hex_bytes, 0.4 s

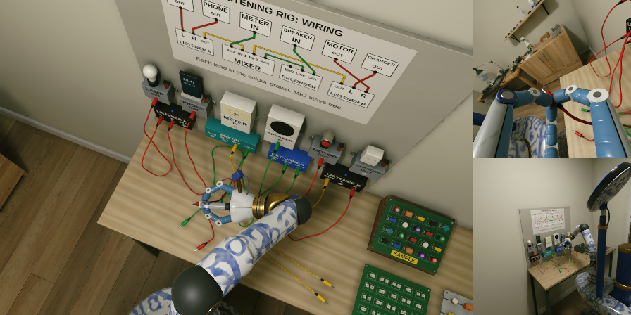R -79 1001 278, -93 33 15, 36 88 33, 7, tips 0 -9 129, 12 4 132, -12 6 132. Base. Camera 1282, 1 93 38, 100 -1 0

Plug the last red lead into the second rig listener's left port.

AD9429705A5BD5699EFFF8007F5810800800800800800800800800800
